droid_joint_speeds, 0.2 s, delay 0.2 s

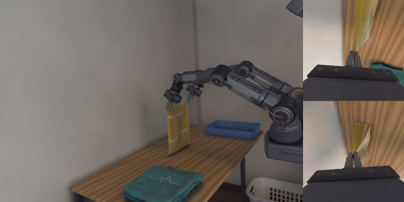R joints -24 63 -46 41 34 58 81, 753 -111 1110, 46 18 -87, -88 0 -47, 5. L joints -3 57 16 42 -42 60 -72, 752 167 1109, 47 0 -88, -88 0 -47, 3. Torso joints 594. Base. Camera -124 1455 1404, 61 -78 -15, -79 -61 -8

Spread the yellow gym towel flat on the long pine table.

[-0.20, -0.19, 0.08, 0.77, 0.05, -0.57, -0.26, 0.94, 0.07, -0.27, -0.14, 0.80, -0.14, -0.56, 0.36, 0.99, 0.000, 0.000, 0.000, 0.00]
